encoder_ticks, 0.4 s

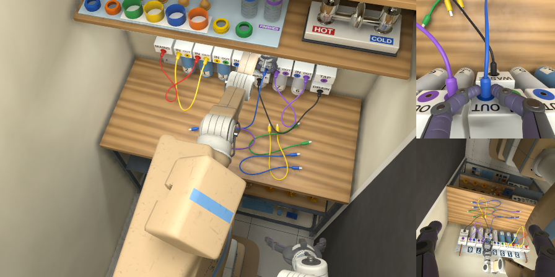R joints 119 12 -81 100 -66 33 4, 297 37 536, -10 48 -87, -98 -21 0, 126, tips 0 -74 146, 0 74 147. L joints 4 56 83 36 -38 -88 -48, 95 807 209, 0 6 -100, -100 -1 0, 12, tips 0 15 145, 0 -14 146. Torso joints 752. Base. Camera 178 -202 1622, -16 40 -90, 97 24 -6
3399,2184,1127,3190,1302,2420,2098,126,0,-74,146,0,74,147,2094,2685,2998,2457,1616,1047,1502,12,0,15,145,0,-14,146,752,0,0,2048

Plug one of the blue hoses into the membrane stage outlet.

3400,2183,1127,3190,1302,2419,2098,126,0,-74,146,0,74,147,2164,2562,3105,2730,1475,843,1596,19,0,18,145,0,-19,146,752,0,0,2048
